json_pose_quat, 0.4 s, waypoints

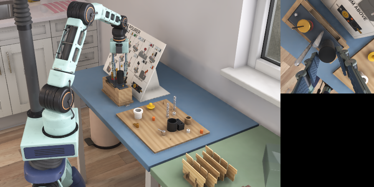R 320 459 164, 0 1 -100, 99 -12 -1, 42. Base. Camera 188 -1323 1001, 12 87 -48, 99 -13 1
{"arm": {"position": [0.320, 0.459, 0.164], "rotation": [0.005, -0.748, -0.664, -0.001], "gripper": 0.042}, "base": [0.000, 0.000, 0.000]}

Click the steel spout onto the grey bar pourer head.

{"arm": {"position": [0.320, 0.460, 0.173], "rotation": [0.005, -0.749, -0.663, -0.001]}}
